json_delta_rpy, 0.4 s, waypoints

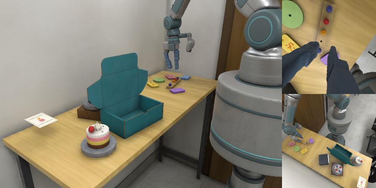R 552 -151 118, -15 -4 -99, -92 -36 15, 24. Camera -242 799 434, 70 -61 -37, -65 -76 1

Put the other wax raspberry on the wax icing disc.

{"arm": {"position": {"x": 29.1, "y": -61.9, "z": -63.5}, "rotation": {"roll": -0.7, "pitch": -1.5, "yaw": 1.2}}}
